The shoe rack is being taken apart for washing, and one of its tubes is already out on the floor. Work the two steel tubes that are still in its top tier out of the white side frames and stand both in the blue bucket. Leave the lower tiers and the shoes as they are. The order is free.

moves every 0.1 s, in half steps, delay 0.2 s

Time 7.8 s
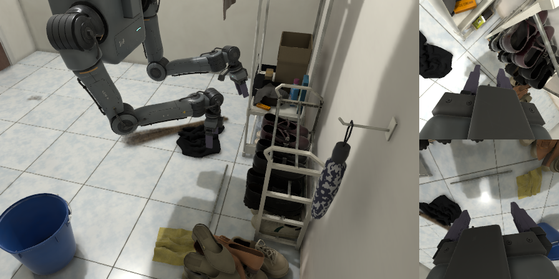C540 R505721510500600500475500403094e422664472 L544698569534593491537477410040e441667577

R500522500e499532502 L500522500e506532512
Re500516500 Le502516507
L502502501
R500502500
hold
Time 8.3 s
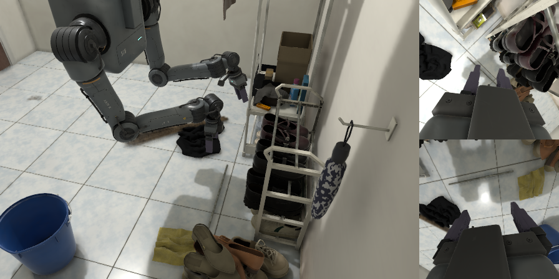C540 R505727510500600500475500403094e422673473 L544704569535593491537477410040e442676580

hold
hold
E493500
E473500
E444500
E412500
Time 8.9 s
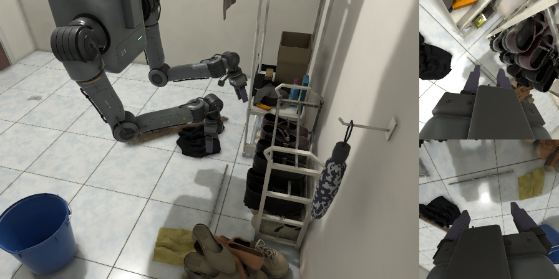C540 R505727510500600500475500403094e422673473 L544704569534593491537477410040e442676579

E383500
E363500
E353500
E353500
E364500
